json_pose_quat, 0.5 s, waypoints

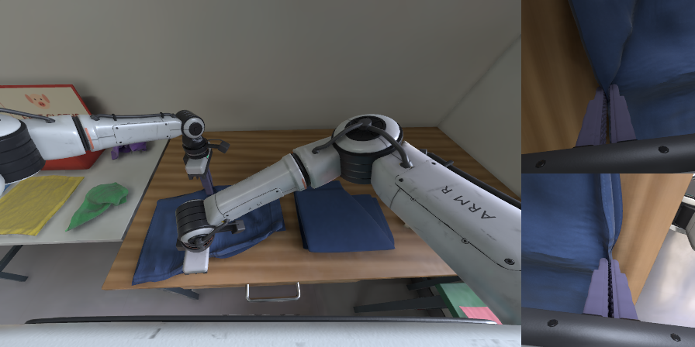R 290 173 818, 4 22 -97, -99 -10 -6, 3. L 509 185 839, -11 -1 -99, -99 -3 11, 6. Base. Head 0 50. Camera 147 0 1359, 64 0 -77, 0 -100 0
{"right": {"position": [0.290, 0.173, 0.818], "rotation": [0.096, -0.738, 0.665, 0.062], "gripper": 0.003}, "left": {"position": [0.509, 0.185, 0.839], "rotation": [0.039, 0.718, -0.694, -0.036], "gripper": 0.006}, "base": [0.000, 0.000, 0.000], "head": [0.001, 0.871]}

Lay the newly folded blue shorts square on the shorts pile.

{"right": {"position": [0.291, 0.173, 0.816], "rotation": [0.091, -0.741, 0.662, 0.068], "gripper": 0.036}, "left": {"gripper": 0.007}}
